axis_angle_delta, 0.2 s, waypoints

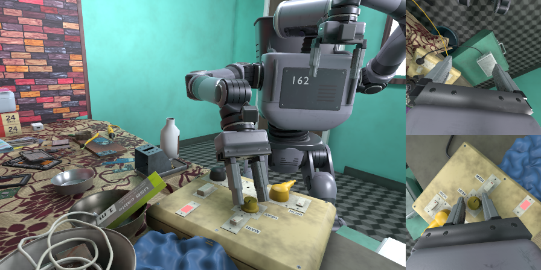R 686 -266 817, 51 19 -84, 36 -93 0, 40. L 402 -39 1037, 0 0 -100, 0 100 0, 94. Camera 1110 -328 1053, -96 -7 -28, -8 100 3

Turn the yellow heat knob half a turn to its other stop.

right position: 0.0 0.0 0.1; rotation: 0.02 -0.01 -1.00 22.1
